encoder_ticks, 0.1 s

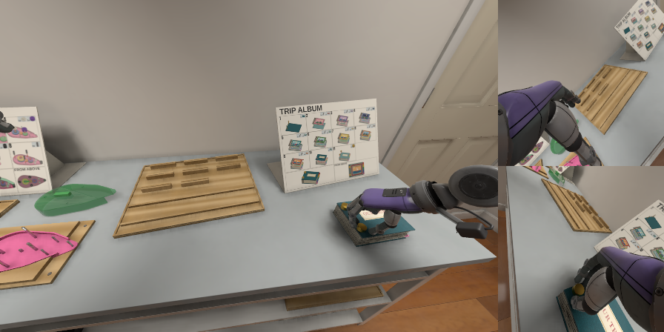R joints 97 69 -73 104 99 -55 -31, 501 -236 63, 0 0 -100, 51 86 0, 24, tips 15 28 123, 24 67 126, 6 66 125, -10 41 61. L joints 98 118 -23 125 116 -86 21, 290 380 362, 0 0 -100, -100 0 0, 96, tips 15 12 123, 21 -106 124, 4 -106 125, -13 -107 122. Torso joints 379. Base. Head 9 36. Camera 188 14 453, 79 13 -59, 16 -99 0
3154,2829,1217,3232,3175,1428,1696,24,15,28,123,24,67,126,6,66,125,-10,41,61,3168,3393,1791,3471,3368,1074,2285,96,15,12,123,21,-106,124,4,-106,125,-13,-107,122,379,0,0,2048,2155,2462

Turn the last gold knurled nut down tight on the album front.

3153,2796,1232,3175,3241,1363,1544,25,15,27,124,24,67,126,6,66,125,-10,40,65,3167,3392,1791,3470,3367,1075,2286,96,15,12,123,21,-106,124,4,-106,125,-13,-107,122,379,0,0,2048,2154,2462
